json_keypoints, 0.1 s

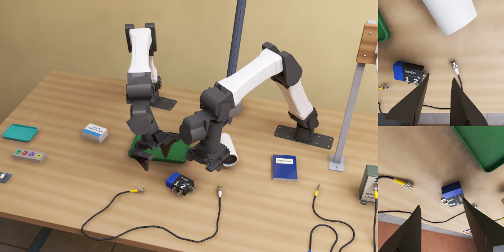R 442 -86 85, 12 39 -91, -92 38 4, 75. L 395 88 88, 12 -8 -99, 22 97 -5, 41. Camera 1317 432 1042, -71 -32 -63, -39 92 -3
{"right": {"points": [427.5, -132.5, 194.3, 485.9, -103.7, 82.9, 398.2, -67.5, 86.7]}, "left": {"points": [381.0, 98.0, 207.0, 401.8, 118.3, 86.6, 388.5, 58.4, 89.9]}}

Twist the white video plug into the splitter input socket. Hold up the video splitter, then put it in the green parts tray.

{"right": {"points": [422.4, -124.6, 191.6, 479.0, -92.1, 80.3, 389.4, -60.9, 84.4]}, "left": {"points": [377.3, 98.4, 207.7, 396.2, 123.8, 88.0, 391.4, 62.6, 90.0]}}
